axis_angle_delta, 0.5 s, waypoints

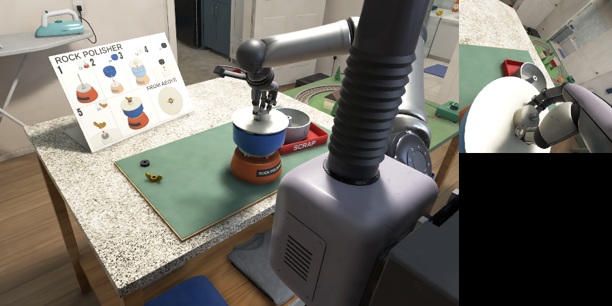R 456 -230 1069, 0 0 -100, 37 -93 0, 29, tips 14 16 104, 20 58 105, 5 58 105, -8 36 47. Base. Camera -136 346 1471, 66 -53 -54, -61 -79 3

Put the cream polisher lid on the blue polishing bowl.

position: 0.0 0.0 -0.8; rotation: 0.01 0.02 1.00 0.7; gripper: 2.8; thumb: 0.0 -0.1 0.0; index: 0.0 0.1 0.0; middle: 0.0 0.1 0.0; ring: 0.0 -0.1 0.0
base: 0.0 0.0 0.0
